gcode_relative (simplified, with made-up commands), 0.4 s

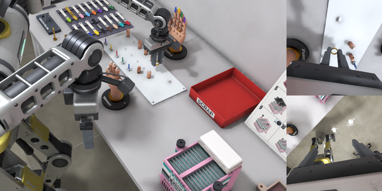R 296 -274 1157, 0 0 -100, 0 -100 0, 110. L 552 283 855, 1 0 -100, -89 -46 -1, 21. Base. Camera 334 -767 1758, 11 68 -72, 99 -10 6

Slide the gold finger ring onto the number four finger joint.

T2 G91 G1 X-49.5 Y-48.0 Z64.0 A0.0 B0.0 C0.0 S16.6
